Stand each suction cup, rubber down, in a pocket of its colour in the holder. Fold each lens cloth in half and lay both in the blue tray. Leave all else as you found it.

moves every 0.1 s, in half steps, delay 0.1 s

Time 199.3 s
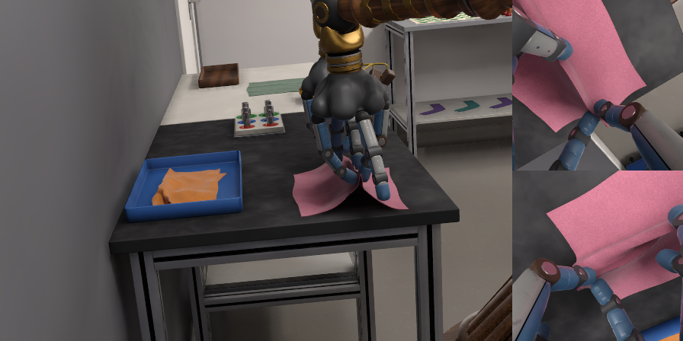C516 R531595614497600500403497477000t500484676i616500677m500502673r384500677e540502716 L535594565506600501598494521000t500507680i616500677m499488678r384500677e602507489

R502426502e482468505 L502424502500500506500
R498420504e482466505 L498418506498500506500
R488420505e481466507 L487420511498500506500
R465436515e483464511 L466434520500498506500
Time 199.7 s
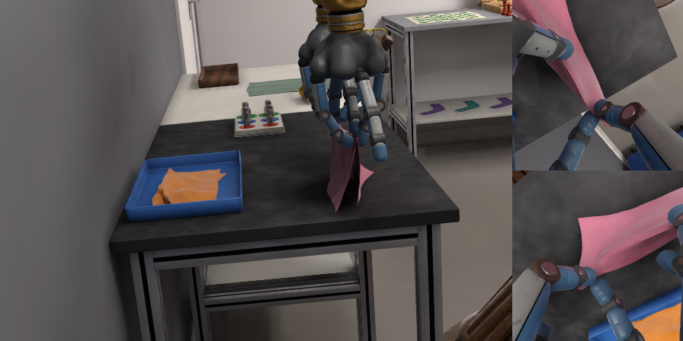C516 R530578615496600500403496477000t500484676i616500677m500502673r384500677e536495719 L534577565500600500598500522000t500507680i616500677m499488678r384500677e600502486

R446454524e487466517 L446454526499498508500
R430476529500500502500e493474518 L432476531497500508500
R423494532500500504500e497482518 L425494533498500506500
R423502532500500506500e497484516 L423502532500500506500
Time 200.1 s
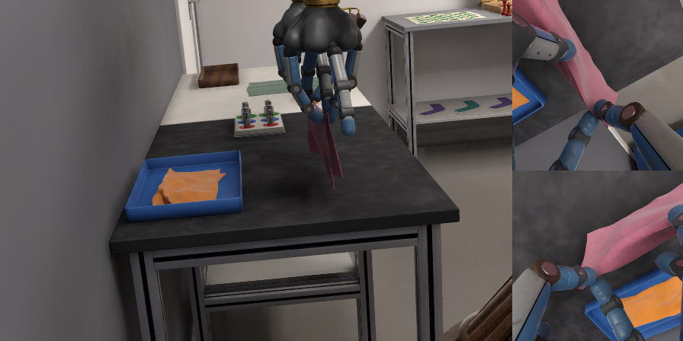C516 R515572621495600500403495477000t500484676i616500677m500502673r384500677e534489723 L519571571496600499597504522000t500507680i616500677m499488678r384500677e587501491

R425502533500500506500e497486514 L426504531501500508500
R425500533500500506500e497488510 L426502531501500508500
R426500531500500506500e497488508 L425502533499500508500
R426502531499500508500e498488506 L425504533499500508500
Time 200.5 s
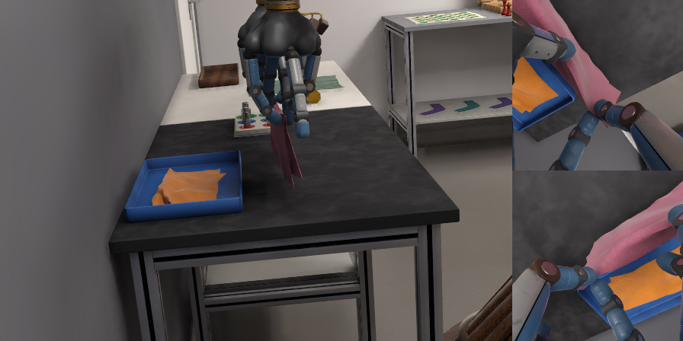C516 R497573627492600500403492477000t500484676i616500677m500502673r384500677e533486726 L501572578492600499597508523000t500507680i616500677m499488678r384500677e575501499

R425504533499500508500e498490504 L427504533499500508500
R432502529500500506500e496492500 L434502529499500508500
R440500526500500506500e496494500 L442502526499500508500
R455498519500500506500 L454500521
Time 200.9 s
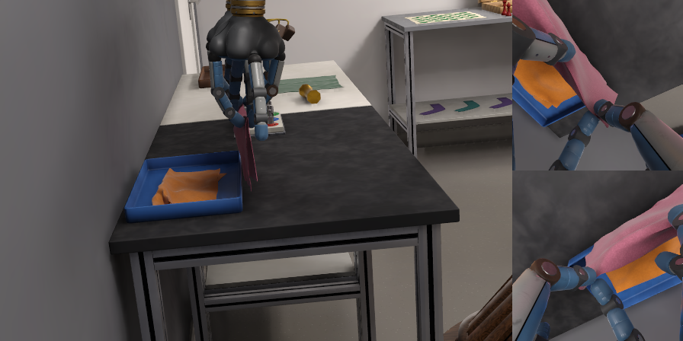C516 R481574633488599500403488477000t500484676i616500677m500502673r384500677e533484727 L486573584488599499597512523000t500507680i616500677m499488678r384500677e564499508

R471498514m500495497 L471500514502500504500
R487498509 L486498505
L498498502
R504498500500500502500
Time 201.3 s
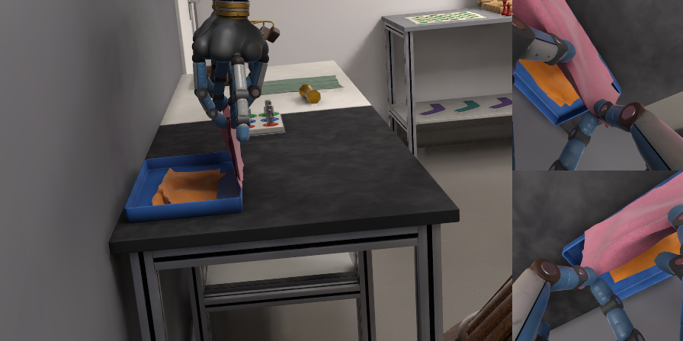C516 R477574635487599500404487477000t500484676i616500677m500502673r384500677e533483727 L481573586487599499596513523000t500507680i616500677m499488678r384500677e562499510

L504500500500500502500
R502500502
L502498502
hold
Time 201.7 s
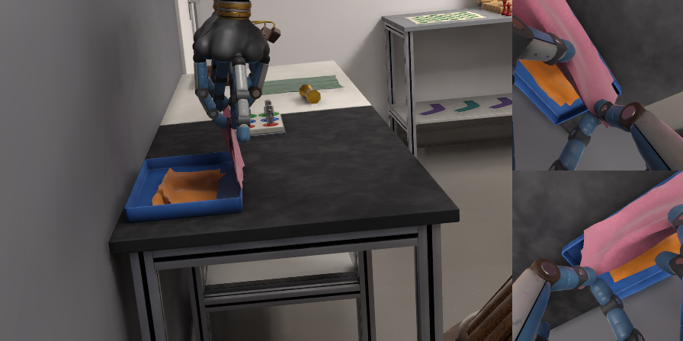C516 R477574635486599500404486477000t500484676i616500677m500502673r384500677e533483727 L481573586486599499596514523000t500507680i616500677m499488678r384500677e562499510

hold
L502496502
hold
hold
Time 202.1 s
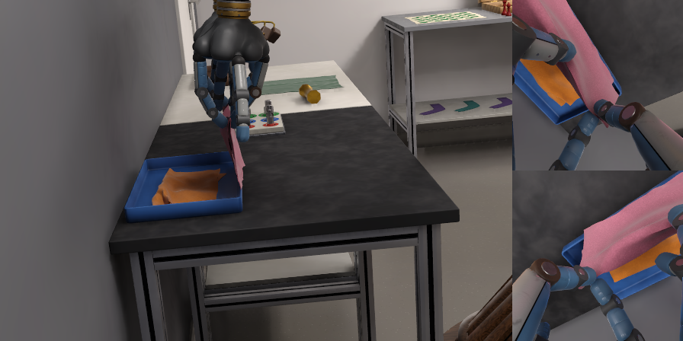C516 R477574635486599500404486477000t500484676i616500677m500502673r384500677e533483727 L481573586486599499596514523000t500507680i616500677m499488678r384500677e562499510

hold
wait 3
R500510500 L498510500
R494524500 L494524500e493502512
R490540499 L490540501e493506516
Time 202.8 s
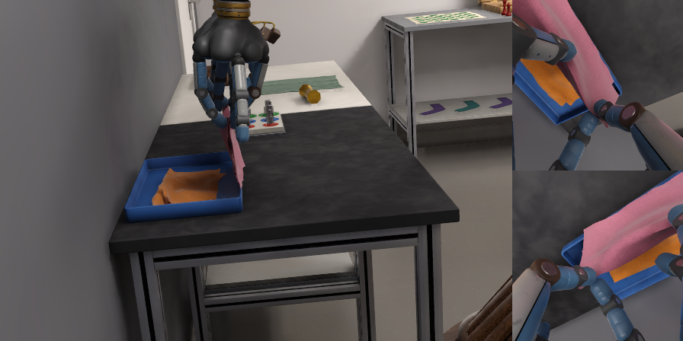C516 R477576635486599500404486477000t500484676i616500677m500502673r384500677e533485726 L481575586486599499596514523000t500507680i616500677m499488678r384500677e562500511

R484546499 L484548499
R476548498 L478548498
R468544500e497516464 L468544500
R460538501e495510462 L460538499
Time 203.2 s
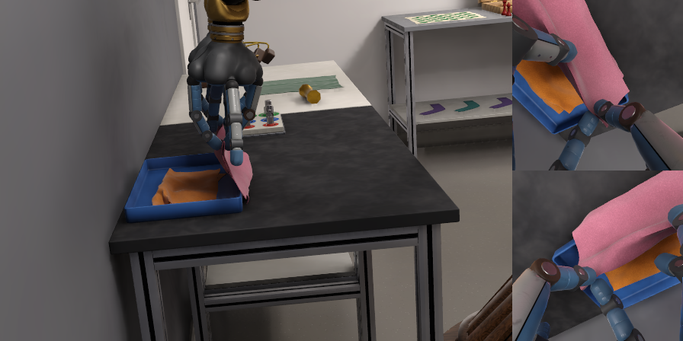C516 R472586634487599500404487477000t500484676i616500677m500502673r384500677e533489720 L476585586486599499596513523000t500507680i616500677m499488678r384500677e560503515

R456534501e495510458 L456534499
R454532499 L454530501
R452530500 L454530501
R452530500 L454530501500498502500
